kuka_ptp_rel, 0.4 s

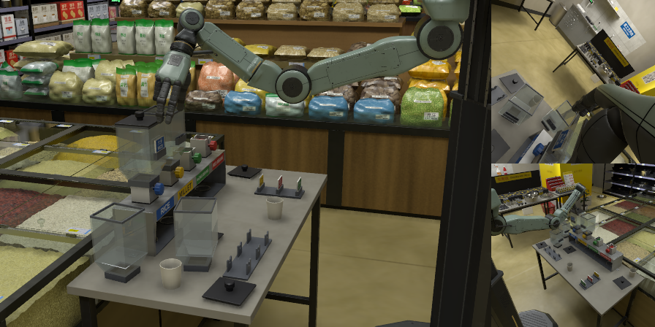R joints 26 65 61 39 -108 -73, 774 -200 1117, 16 -8 -98, 48 88 0, 115, tips 20 -13 147, 30 124 150, 8 126 150, -13 48 80. Torso joints 603. Base. Camera 1031 1436 1512, -26 -91 -32, -96 28 -1

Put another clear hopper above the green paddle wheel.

PTP_REL {A1 -4.55, A2 -7.09, A3 4.48, A4 -0.52, A5 0.14, A6 2.14}
